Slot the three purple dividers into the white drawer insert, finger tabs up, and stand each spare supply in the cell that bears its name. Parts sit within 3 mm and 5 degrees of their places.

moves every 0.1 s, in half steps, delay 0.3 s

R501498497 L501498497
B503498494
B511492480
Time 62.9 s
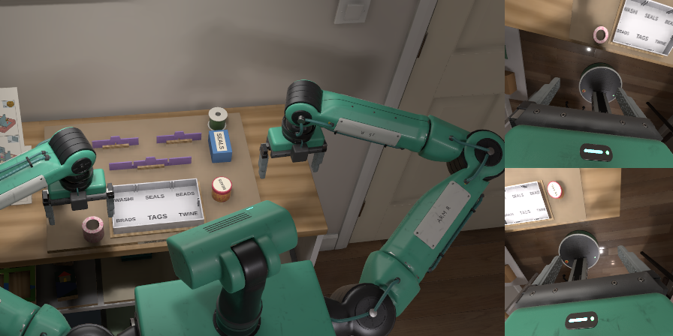C552 R551824502500600499597501524110e641782485 L441836473500600501597499524110e368796418

B521484462
B528477448
B532473440
B532474440
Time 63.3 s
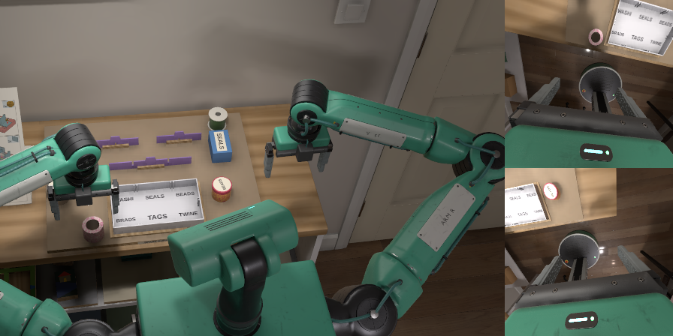C552 R558823504500600500598500518110e649782484 L448836481501600501598499518110e373796431

B527478448
B519484463
B509492482
hold
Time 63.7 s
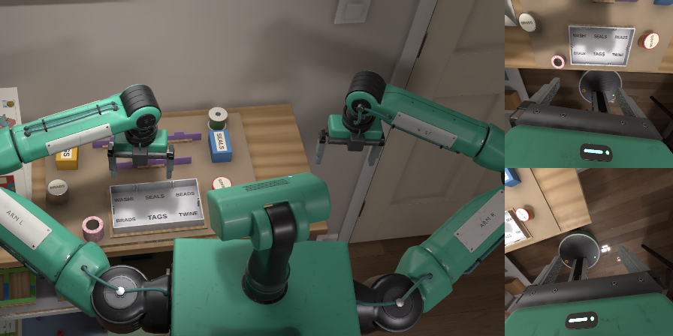C552 R589825513499600499600501501110e673782476 L476837510500600500600500502110e391796471

hold
hold
hold
hold
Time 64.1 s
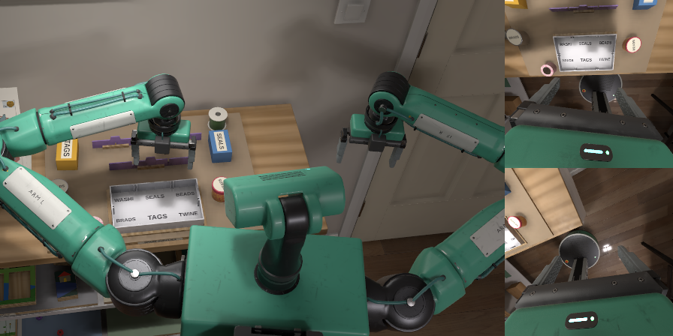C552 R593824512499600500600501498110e677782474 L480836512501600501600499498110e395796478

hold
R499498496 L499498496
hold
hold
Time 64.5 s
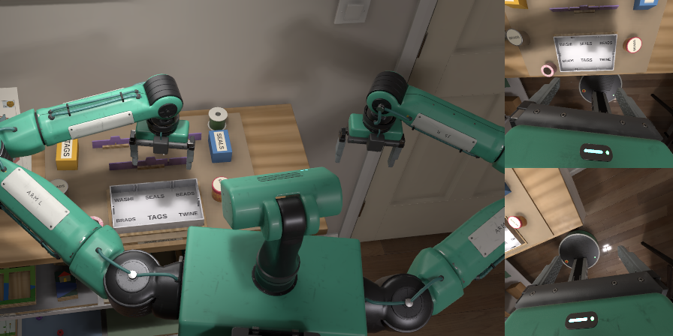C552 R594824513499600499600501498110e677782474 L481836513500600500600500498110e396796478

hold
L499502504500506500465
L497508509500512500500
L494514519500520500500
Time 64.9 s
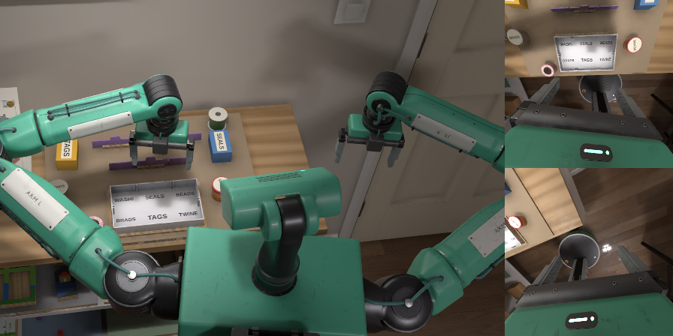C552 R593824513499600499600501498110e677782474 L481836513501600501600499498110e395796478

L492520528500528500500
L490524535500534500500
L491524537500536500500
L491524537500536500500
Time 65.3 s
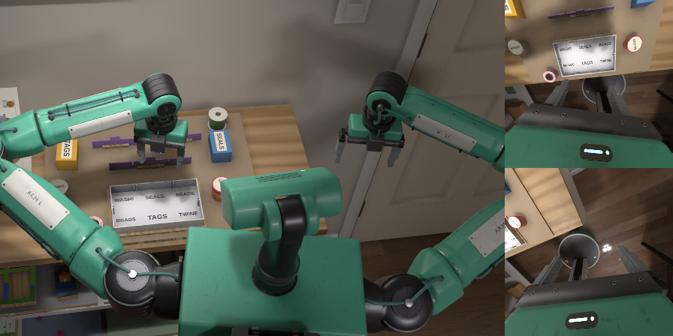C552 R593824513499600499600501498110e677782474 L479839517501600500599500484075e396798479

L491526537500536500500
L489526537502538499500
L489526537502538499500
L489524535500536500500e508506510
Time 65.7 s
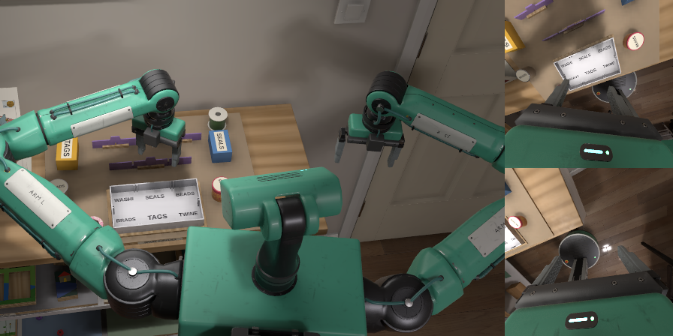C552 R593824513499600499600501498110e677782474 L477845526501600500591499459075e397802481

L489524537501536502500
L491524537503536501500
L491526537500536500500
L489526537500536500500
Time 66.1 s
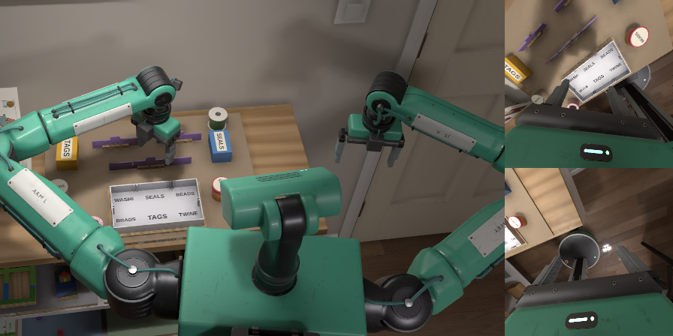C552 R593824513499600499600501498110e677782474 L475851534500600500576500435075e398804483

L489526537500538500500
L490526535502538499500
L491528537502536499500
L491532537500536500500
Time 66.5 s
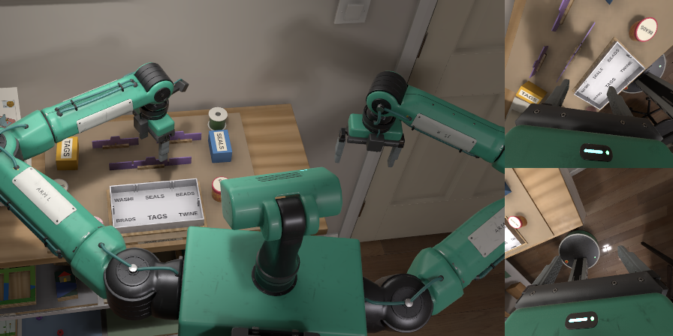C552 R593824513499600499600501498110e677782474 L473857542500600499556500417075e400807485

L491540537500536500500
L490548533502532499500e513518515
L491552524502526499500e510516511
L496542514503516501500
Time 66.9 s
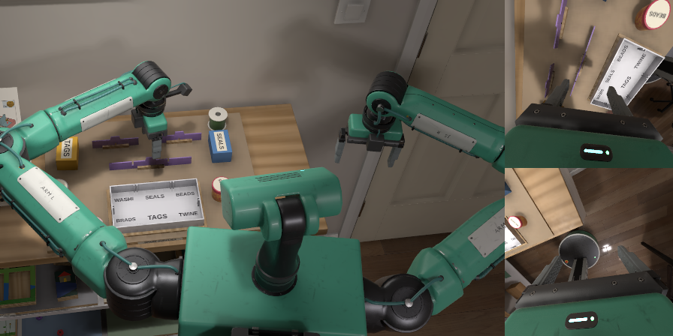C552 R593824513499600499600501498110e677782474 L471864551500600500532500405075e402810488

L499530503
L499516498
L499508498500500500500
hold
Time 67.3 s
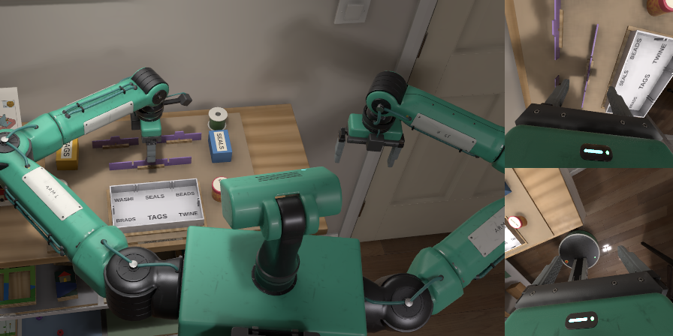C552 R593824513499600499600501498110e677782474 L469873555500600500519500402075e403813489

L501500497
hold
hold
hold
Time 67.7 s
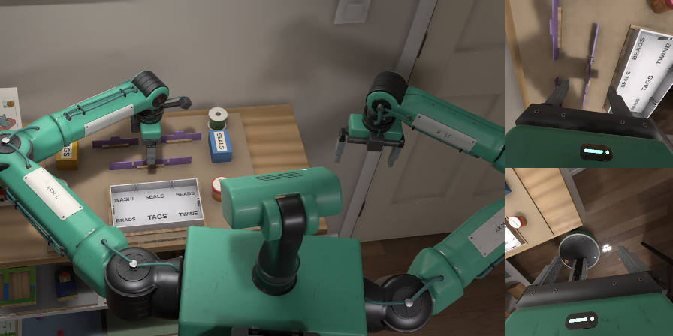C552 R593824513499600499600501498110e677782474 L469875555500600500519500402075e403814489

hold
hold
L501496496
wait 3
L503516501500500500460
L505536503500500500460
L504544501500500500460
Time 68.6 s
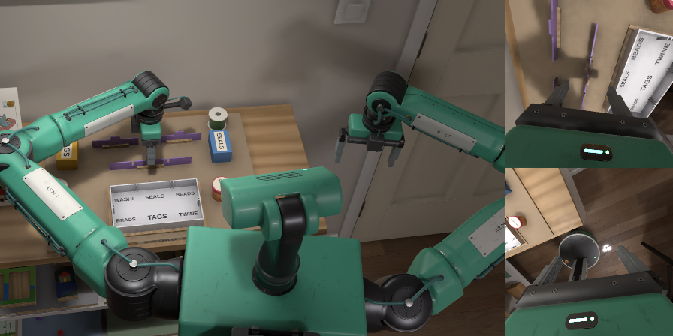C552 R593824513499600499600501498110e677782474 L469875554500600500519500402075e403814489

L502540499500500500467
L499530498
L499520498
hold
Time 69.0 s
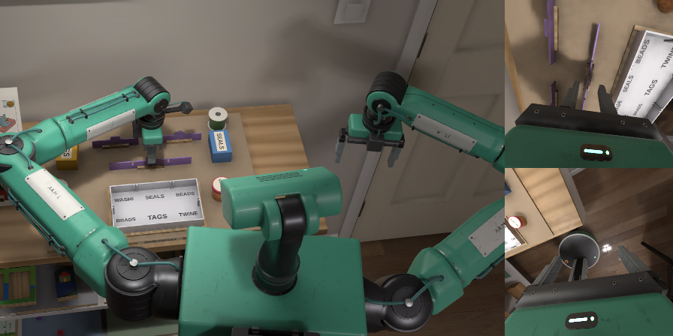C552 R593824513499600499600501498110e677782474 L470882555500600500519500402019e404818490

hold
hold
L501498497500500500485
hold
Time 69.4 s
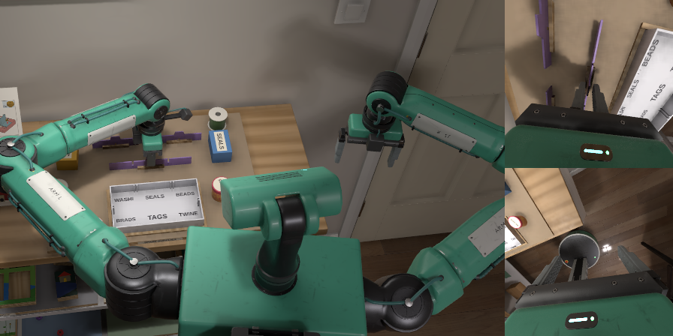C552 R593824513499600499600501498110e677782474 L470886555500600500519500402015e405819490

hold
hold
L499486498
L499464498
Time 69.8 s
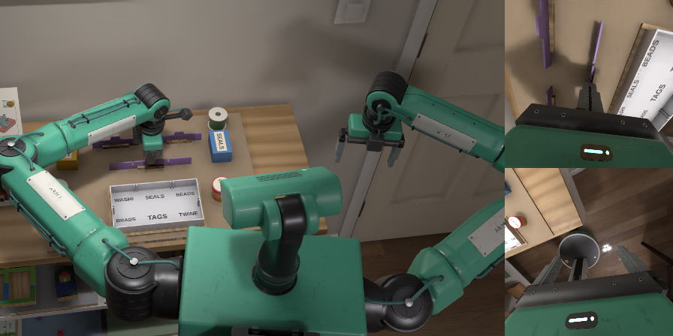C552 R593824513499600499600501498110e677782474 L470886555500600500519500402003e405819490

L503444484e494476496
L508438461e488472489
L513450437e479476480
L517474417
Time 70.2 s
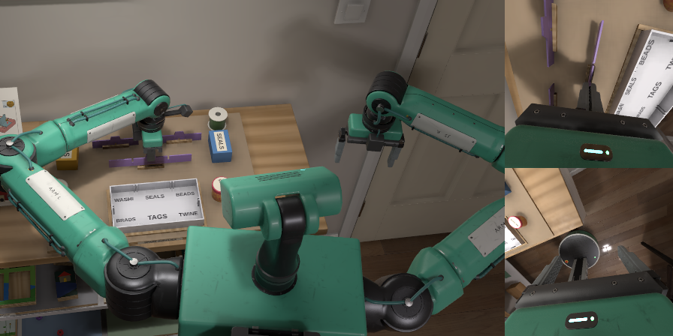C552 R593824513499600499600501498110e677782474 L470880554500600500519500402002e404816490

L519490405
L520498401
L518502408
L518504420
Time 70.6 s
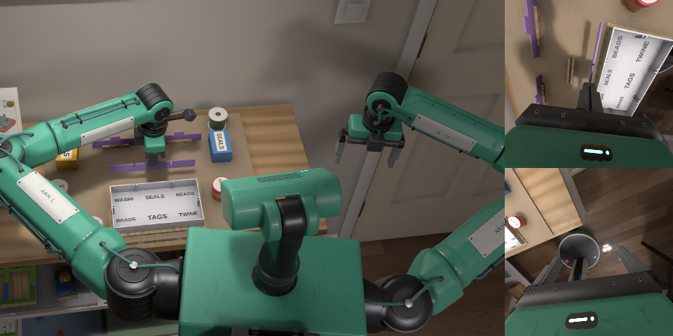C552 R593824513499600499600501498110e677782474 L474873538500600500519501402002e399813484

L513508443
L506514468e494502494
L502514487
hold
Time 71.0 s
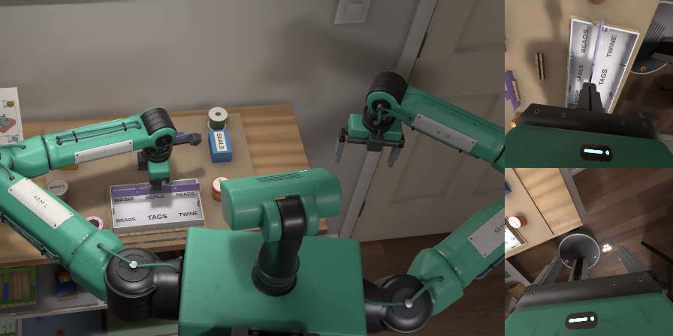C552 R593824513499600499600501498110e677782474 L477874522500600500519500402002e395815480

hold
L500498500502500499500
hold
hold
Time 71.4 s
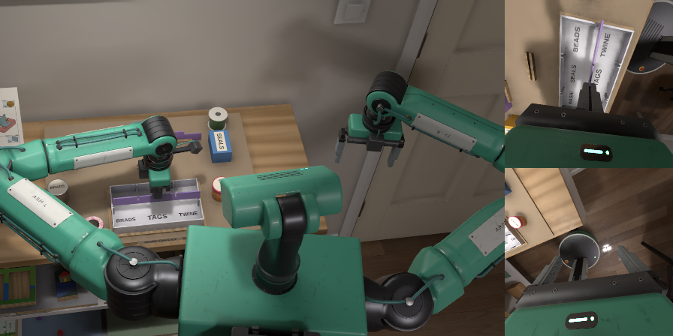C552 R593824513499600499600501498110e677782474 L477876521500600500519500402002e395815479

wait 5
L499502498
L497506499
L497508499
L499510498
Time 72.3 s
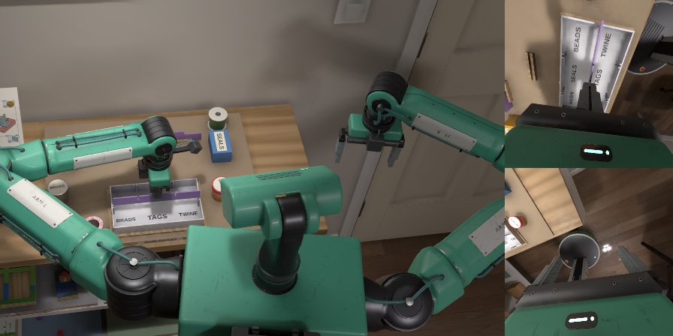C552 R593824513499600499600501498110e677781474 L477876521500600500519500402002e395815479

L499512498
L499514498
L501522497
L502528499
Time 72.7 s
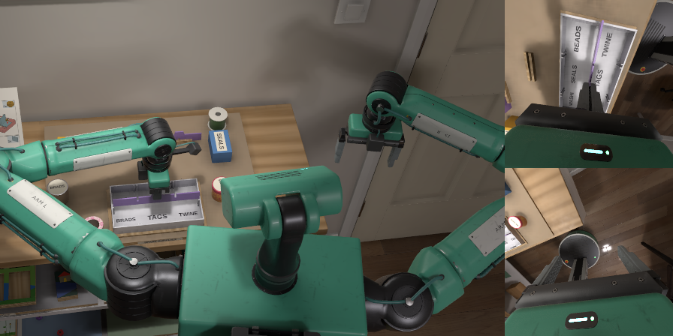C552 R593824513499600499600501498110e677781474 L477879521500600500519500402002e395816479

L501526497
L499518498
L499508498
hold
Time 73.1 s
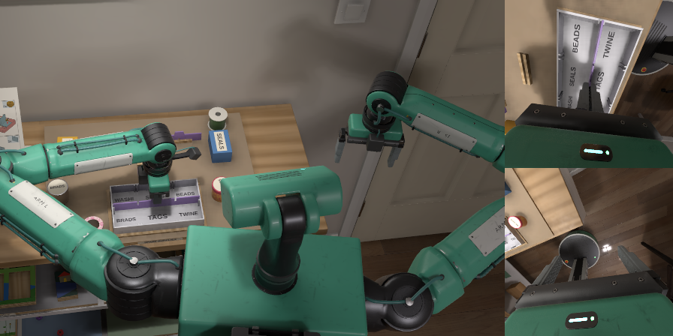C552 R593824513499600499600501498110e677782474 L477884521500600500519500402002e395818479

hold
hold
L499504498500498500513
hold
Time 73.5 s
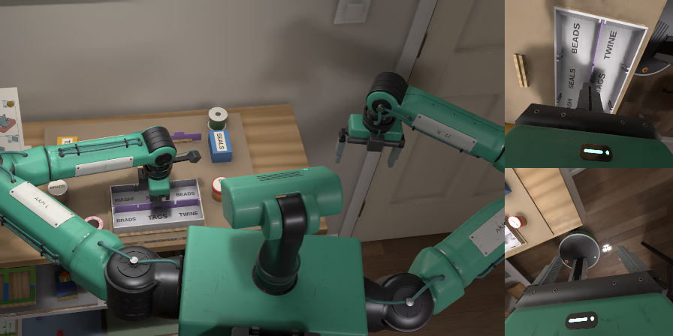C552 R594824513499600499600501498110e677782474 L477885521500600500519501402002e395818479

hold
hold
L501482497
L501454497
L504442520
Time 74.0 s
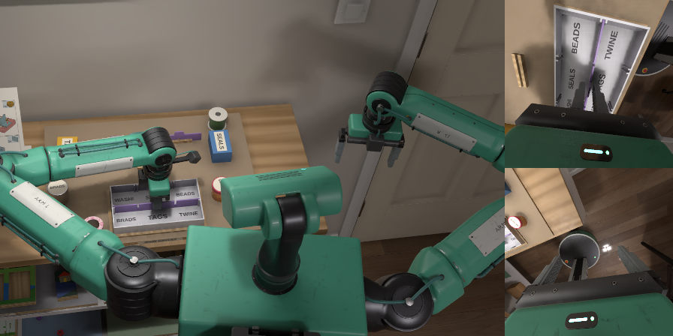C552 R593824513499600499600501498110e677782474 L477886521499600500520500402015e395819479

Re498502501 L511452559e526476534
L516472592e540482550
L521486607e548494556
L521496609500502500500e555502558
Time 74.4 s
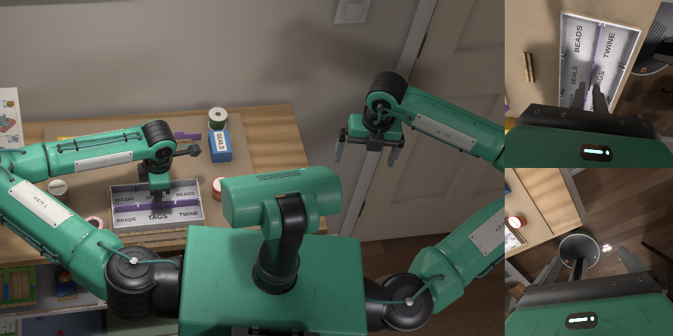C552 R593824513499600500600501498110e677782474 L478877524500600501520501402015e397815482

L521500607e559502556
L519500608e563500555
L519500608
L519500603
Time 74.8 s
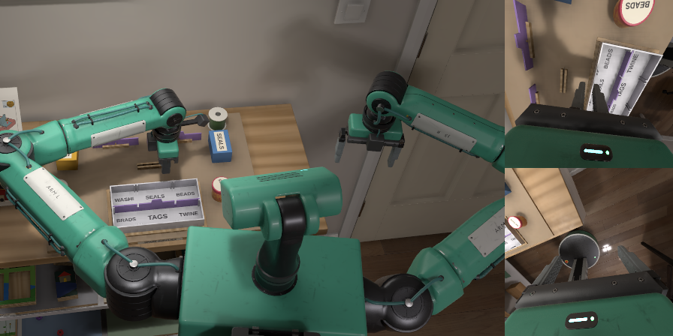C552 R593824513499600499600501498110e677782474 L482875547500600500519500402015e408814494

L519502597
L514506575
L507508546
L503510520
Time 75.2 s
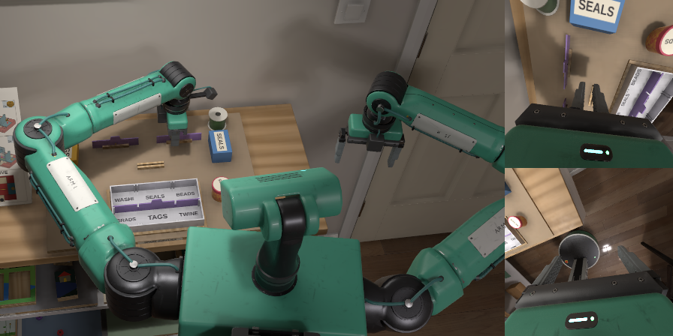C552 R594824513499600499600501498110e677782474 L486875570500600499519499402015e422815505

L499508504
L500506500
hold
L499500498
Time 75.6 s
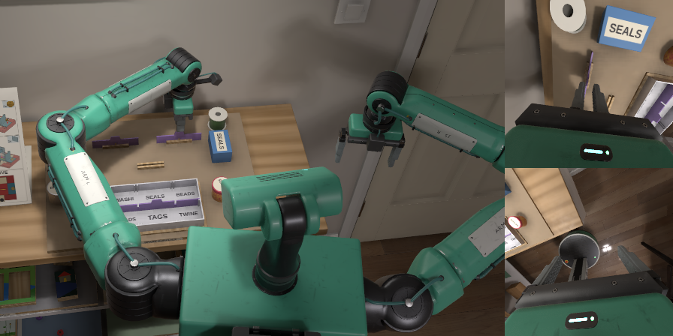C552 R594824513499600499600501498110e677782474 L487877579500600500519500402015e427816508

hold
hold
L500510500
L501524502
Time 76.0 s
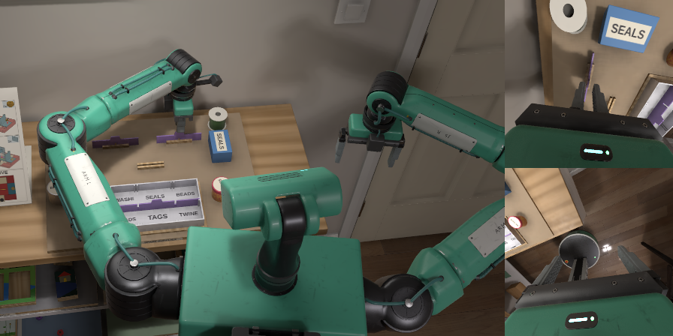C552 R594824513499600499600501498110e677782474 L487878579500600500519500402015e427817508

L500528500e510510505
L499524498e508504504
L499516498e508508504
L499510496
hold
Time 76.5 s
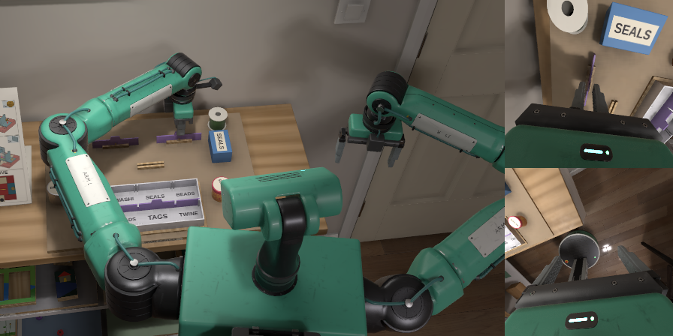C552 R594824513499600499600501498110e677782474 L487882579500600500519500402015e428818508

L499500498
hold
hold
L499496498500500500485
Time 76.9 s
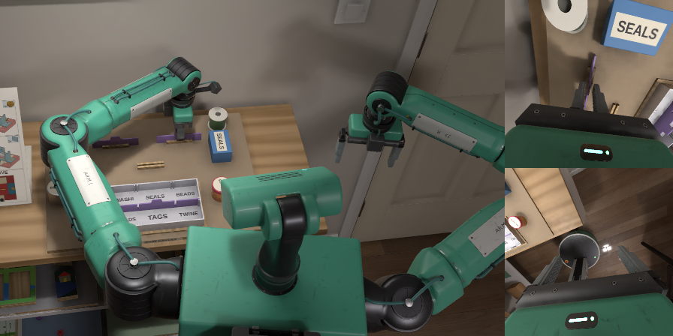C552 R594824513499600499600501498110e677782474 L487884579500600500519500402015e428819508

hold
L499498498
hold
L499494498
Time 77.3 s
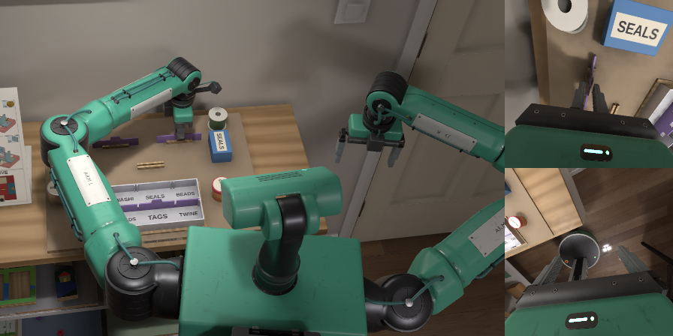C552 R594824513499600499600501498110e677782474 L487884579500600500519500402003e428819508

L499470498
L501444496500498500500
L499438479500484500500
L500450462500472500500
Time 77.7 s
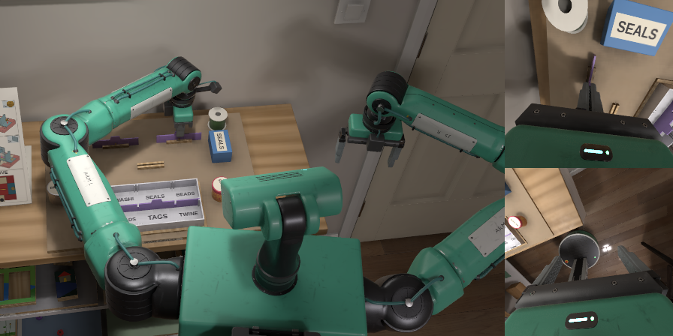C552 R594824513499600499600501498110e677782474 L487882579500600500519500402002e428818508

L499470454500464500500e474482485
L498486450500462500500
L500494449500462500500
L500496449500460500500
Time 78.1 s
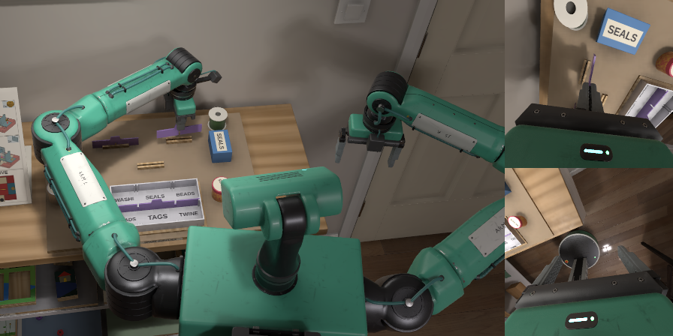C552 R594824513499600499600501498110e677782474 L487872573500600501536501407002e423813505

L500498449500460500500
L500500449500462500500
L500500449500462500500
L501498451499460498500
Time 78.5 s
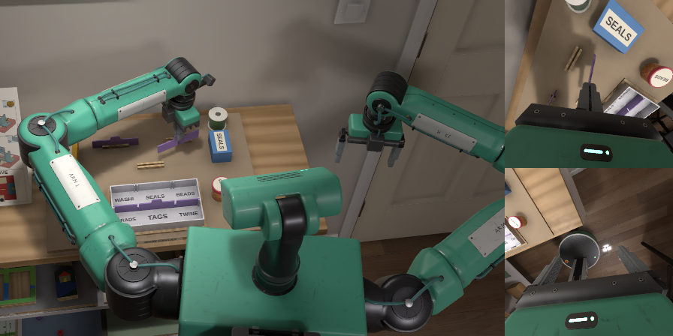C552 R594824513499600499600501498110e677782474 L488872563500600501561501421002e417813501

L501498451499460498500e480496485
L500498449498462501500
L500498449498462501500
L500498449500462500500
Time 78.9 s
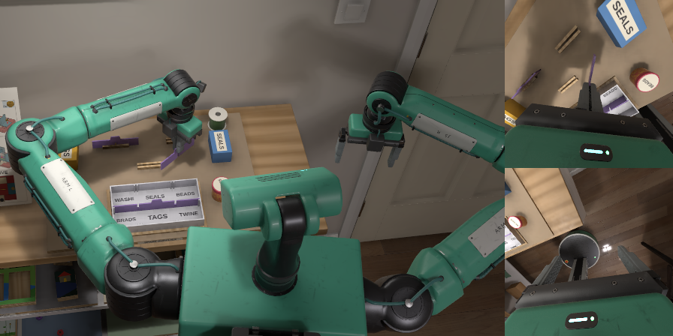C552 R593824513499600499600501498110e677782474 L488872553500600501581500442002e412813498

L500498449500460500500
L500498449500460500500
L501498451500462500500
L501498451500462500500
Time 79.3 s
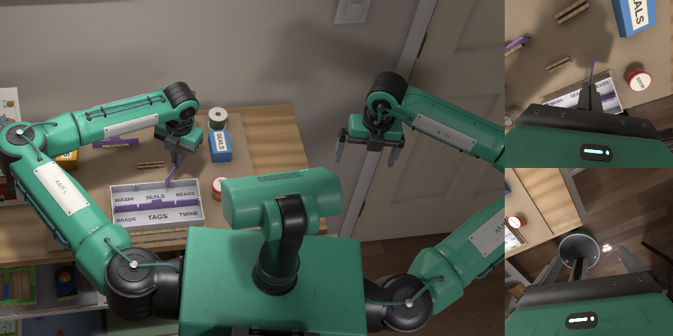C552 R594824513499600499600501498110e677782474 L488872542500600500595500467002e408813494

L502500449500460500500
L500502449500460500500e488494489
L499502454500464500500e490496489
L499502460500470500500
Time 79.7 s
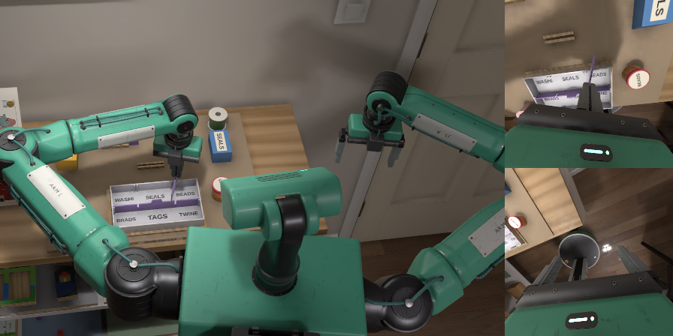C552 R594824513499600499600501498110e677782474 L488872532500600501600500496002e405814491

L501510472500480500500
L501516485500490500500
hold
hold
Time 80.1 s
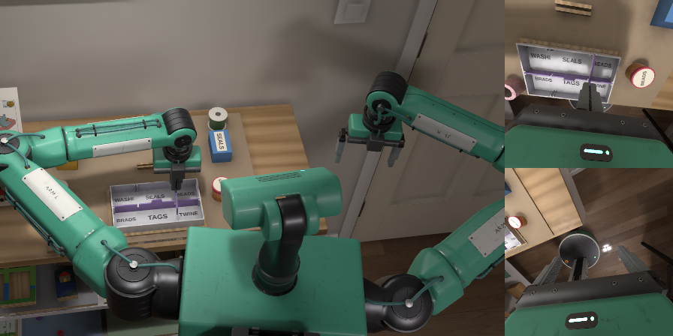C552 R593824513499600499600501498110e677782474 L488873524500600501598500518002e403814489

hold
hold
L499500498
hold
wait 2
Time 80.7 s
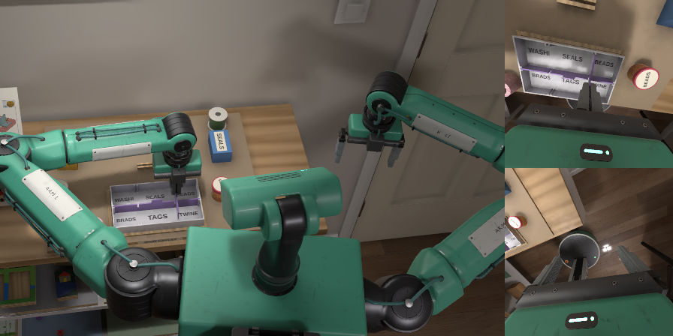C552 R593824513499600499600501498110e677782474 L488875523500600501598500519002e403814489

L499500498500498500500
L499504498
L499508498
L501510497
L501512497
L500514500
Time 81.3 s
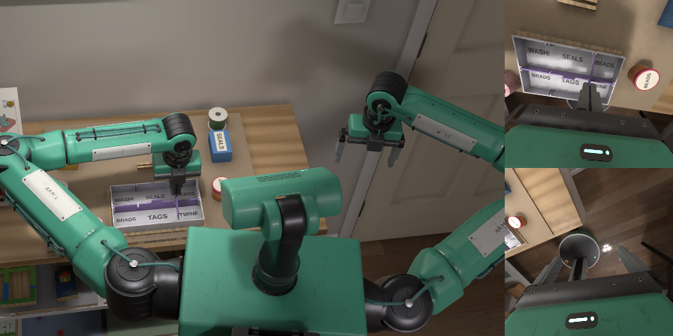C552 R594824513499600499600501498110e677782474 L488876523500600500598500520002e403815489

L499522498
L499528498
L499524498
L499516498
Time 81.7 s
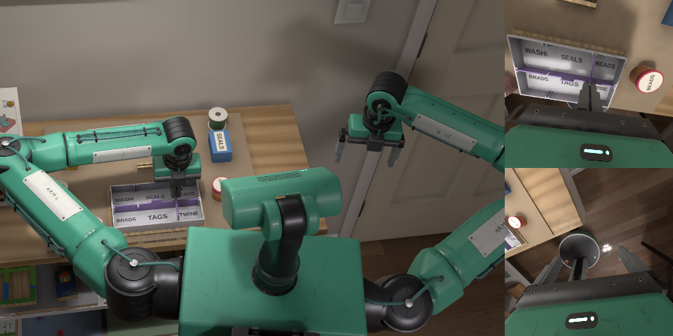C552 R594824513499600499600501498110e677782474 L488879524500600500598500520002e403817489

hold
hold
hold
L499502498500500500513
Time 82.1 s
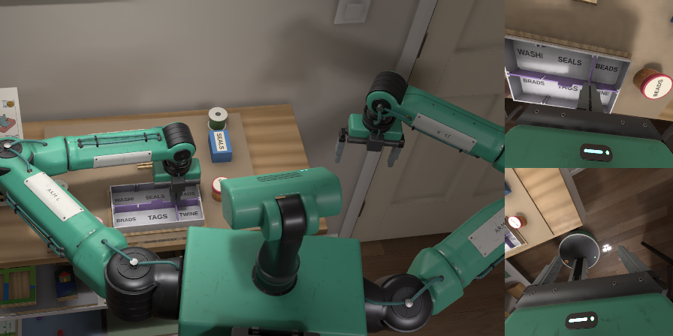C552 R593824513499600499600501498110e677782474 L488884524500600500598500520002e403819489

hold
hold
hold
L500484500
L498458501500498500500
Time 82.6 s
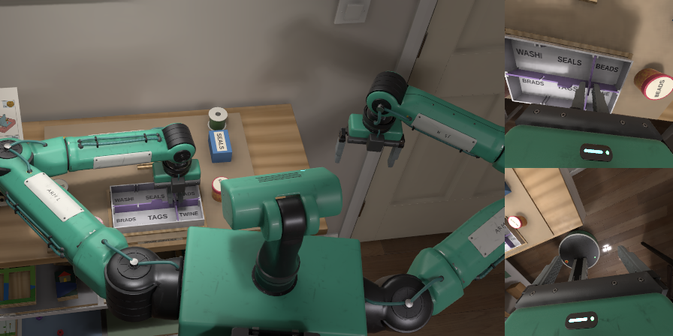C552 R593824513499600499600501498110e677782474 L488884523500600500598500520015e403819489

L491448509500488500500
L478462524500474500500e494480494
Re499504504 L467480534500466500500e491486491
L462492538500462500500e493492492
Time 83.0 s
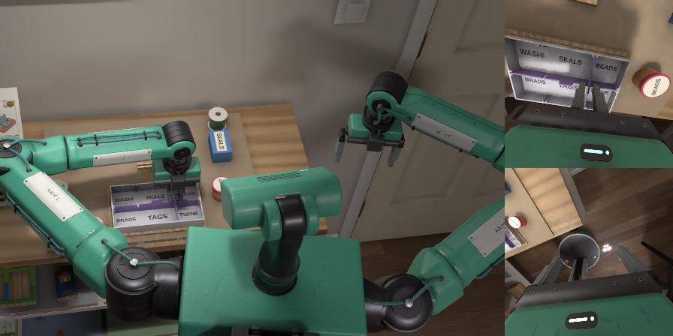C552 R593824513499600499600501498110e677782474 L488879524500600500598500521015e402816488

L462498538500462500500
L465496539503462501500
L464498537503462501500
L464500537500462500500
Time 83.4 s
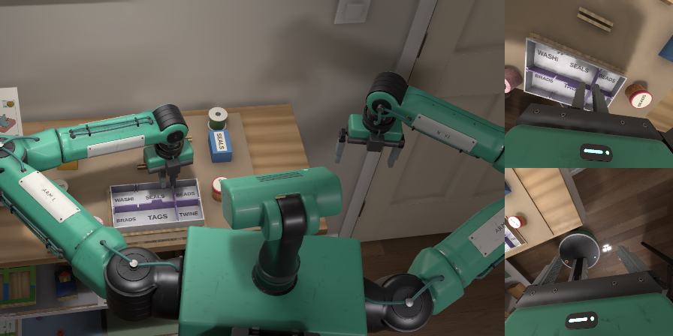C552 R594824513499600499600501498110e677783474 L481875531500600499589500545015e400814486

L464500537500462500500
L464498537501462502500
L464498537501462502500
L465498539502464499500
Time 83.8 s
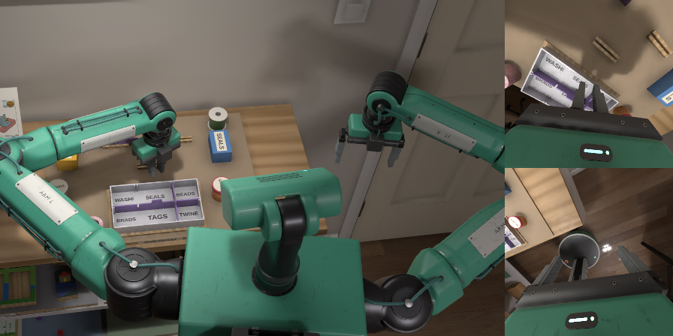C552 R593824513499600500600501498110e677782474 L473875540500600500573500568015e399815484

L464498537502464499500
L464498537501462502500e504494505
L466498537501462502500
L466498539500462500500
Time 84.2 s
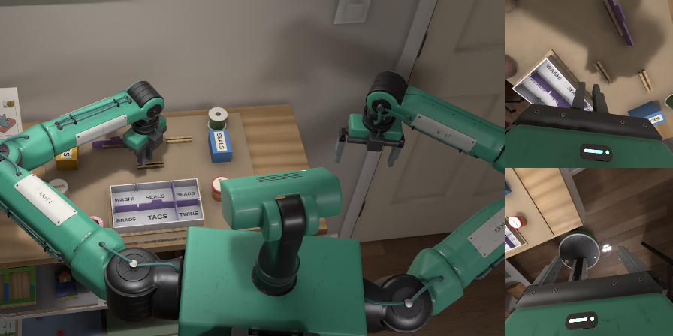C552 R593824513499600499600501498110e677782474 L465875548500600500552500586015e398815484

L464500537502462499500
L464498537503462501500
L464498537501462502500
L465498539500462500500
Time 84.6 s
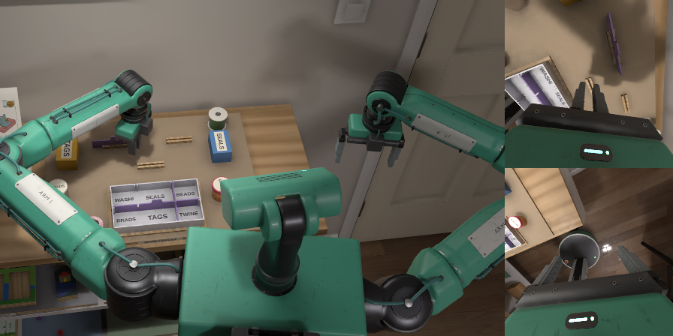C552 R593824513499600499600501498110e677782474 L458875557500600499526500597015e399815485

L466500537500464500500
L468502532503468501500
L477504525503474501500
L484506516501484502500
